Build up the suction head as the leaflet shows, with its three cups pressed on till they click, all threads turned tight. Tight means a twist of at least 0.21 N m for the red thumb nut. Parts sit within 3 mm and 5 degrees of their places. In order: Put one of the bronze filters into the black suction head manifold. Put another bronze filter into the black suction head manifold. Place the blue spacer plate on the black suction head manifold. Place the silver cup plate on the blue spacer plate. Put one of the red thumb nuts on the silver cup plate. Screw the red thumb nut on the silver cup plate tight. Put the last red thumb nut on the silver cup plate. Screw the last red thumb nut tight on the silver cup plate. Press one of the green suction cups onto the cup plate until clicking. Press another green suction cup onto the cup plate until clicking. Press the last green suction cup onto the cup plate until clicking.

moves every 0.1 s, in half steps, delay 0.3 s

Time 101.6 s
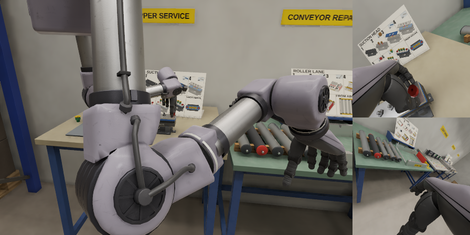C519 R572568353500600500587500550096t515488623i526605624m505606625r484606622l460602603e483537300 L493583507501600499503499400034t515478624i523429625m505429625r489460566l473462559e430544432

L500496500500400502500t500501500i500504500m500504500
L500496500500442502500i500504500m500504500
Li500504500m500505500
Lt500497500i500501500m500501500
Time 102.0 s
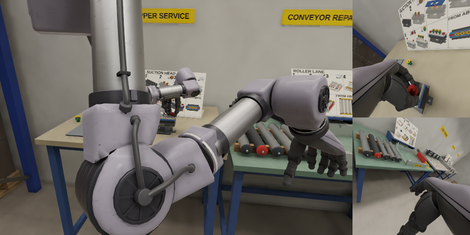C519 R572567353500600500587500550096t515488623i526605624m505606625r484606622l460602603e483537300 L494583507501600500581499442024t515473625i522434625m505433625r489460566l473462559e452539442

L500500500t501489498i500504499m500503499r500500499l500500499
Lt502481495i499507498m500506497r500500497l500500497
L500500500500520500500t501485496
L500500500500564500500t502485496i499509497m500508497r500500497
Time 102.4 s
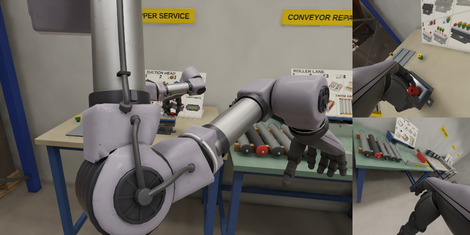C519 R572568353500600500587500550096t515488623i526605624m505606625r484606622l460602603e483537300 L493583507500600500590500455023t515475625i522436625m505437625r489460566l473462559e454538443

L500500500500596500500t502485496r500500497l500500498
L500500500502608500500t502483495l500500498
L500500500502610499500t502481494i499510497m500508497r500500497l500500498
L500500500500610498500t502479493i499511497m500509497l500499498
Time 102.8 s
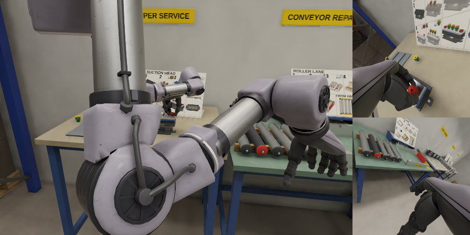C519 R572568353500600500587500550096t515488623i526605624m505606625r484606622l460602603e483537300 L494583507500600499572500430020t515472624i522436625m505437625r489460562l473462556e447541437

L498500500500612498500r500499497l500499498
L500500500500610498500l500499498
L498500500500610498500r500499498l500499498
L498500500500612498500
